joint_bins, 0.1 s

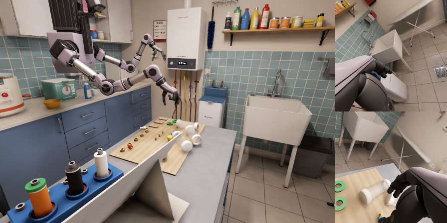R joints 46 3 71 4 -80 -3, 701 -295 193, 0 -1 -100, 100 4 0, 51, tips 15 14 124, 23 80 125, 5 80 125, -11 40 66, -27 37 59. L joints 57 26 95 27 -115 2, 592 424 424, 0 0 -100, -100 0 0, 96, tips 15 12 123, 26 -105 124, 5 -106 125, -16 -106 122, -40 -102 103. Torso joints 795. Base. Camera 680 -1317 496, 0 94 -33, 100 0 1

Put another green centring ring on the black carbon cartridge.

124 121 124 122 136 129 135 128 128 128 128 128 128 128 128 128 128 128 128 128 128 128 128 128 128 128 128 128 255 128 128 128 128 128 128 128 128 128 128 128 128 128 128 128 128 128 128 128
